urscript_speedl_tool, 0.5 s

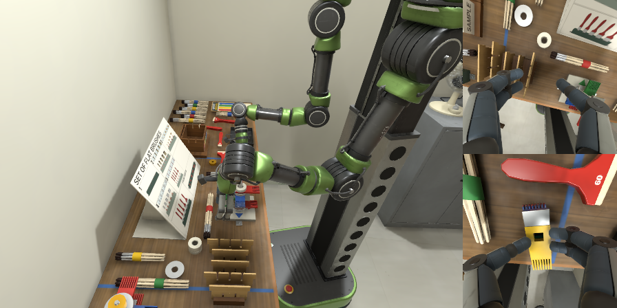R 74 774 1035, 1 100 0, -19 0 98, 25, tips 0 -21 129, 12 21 131, -12 21 131. L -10 611 560, -15 99 -7, -16 4 99, 53, tips 0 35 145, 12 -34 147, -12 -35 146. Base. Camera 808, 2 59 81, 100 -4 0

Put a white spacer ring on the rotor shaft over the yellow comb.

speedl(in_tool([0.000, 0.000, 0.000, 0.00, 0.00, 0.00]), a=5) # right
rq_move(166) # right
set_thumb([0.000, -0.021, 0.001]) # right
set_index([0.000, 0.020, 0.000]) # right
set_middle([0.000, 0.020, 0.001]) # right
speedl(in_tool([0.000, 0.000, 0.000, 0.00, 0.00, 0.00]), a=5) # left
rq_move(148) # left
set_thumb([0.000, 0.000, 0.000]) # left
set_index([0.000, 0.000, 0.000]) # left
set_middle([0.000, 0.000, 0.000]) # left
set_base([0.000, 0.000, 0.000])
